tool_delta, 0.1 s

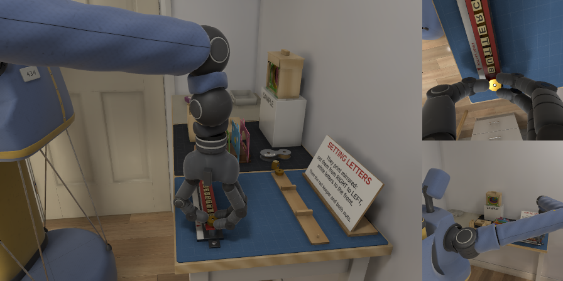R 1 444 553, 0 100 0, 99 0 -16, 11, tips 0 -17 157, 15 15 160, -15 18 160. Base. Camera 481, 0 41 91, 100 0 0

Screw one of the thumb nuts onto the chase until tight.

R499500501499500518489t500514492i500489494m500486493 B500500500
